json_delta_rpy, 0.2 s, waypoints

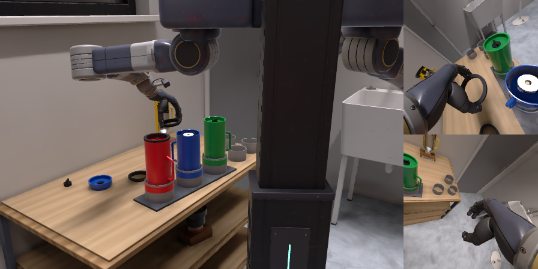R 476 -184 361, 0 0 -100, 96 28 0, 43, tips 15 17 124, 24 76 125, 6 76 125, -10 40 66, -22 39 59. L 515 345 227, 0 -10 -99, -84 54 -5, 81, tips 15 -1 124, 24 -96 125, 6 -97 125, -10 -43 56, -22 -42 51. Base. Camera -827 140 615, 95 6 -31, 6 -100 -1

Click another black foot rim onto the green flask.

{"right": {"position": {"x": -0.1, "y": -0.4, "z": -0.2}, "rotation": {"roll": 0.2, "pitch": -0.3, "yaw": -0.1}, "thumb": {"thumb_x": 0.4, "thumb_y": 0.5, "thumb_z": 0.0}, "index": {"index_x": 0.0, "index_y": 0.1, "index_z": 0.0}, "middle": {"middle_x": 0.0, "middle_y": -0.3, "middle_z": -0.1}, "ring": {"ring_x": -0.1, "ring_y": 0.1, "ring_z": -0.5}, "little": {"little_x": 0.8, "little_y": -0.5, "little_z": 0.2}}, "left": {"position": {"x": 8.9, "y": -89.2, "z": 34.8}, "rotation": {"roll": 2.2, "pitch": -1.1, "yaw": -16.1}, "grip": 0.69, "thumb": {"thumb_x": 1.5, "thumb_y": -22.0, "thumb_z": -0.5}, "index": {"index_x": -0.8, "index_y": 10.5, "index_z": 1.0}, "middle": {"middle_x": 0.0, "middle_y": 11.6, "middle_z": -0.3}, "ring": {"ring_x": 0.7, "ring_y": 0.6, "ring_z": 0.2}, "little": {"little_x": 0.6, "little_y": 0.4, "little_z": 0.3}}, "base": {"forward": 0.2, "left": -0.5, "turn_left": 0.0}}
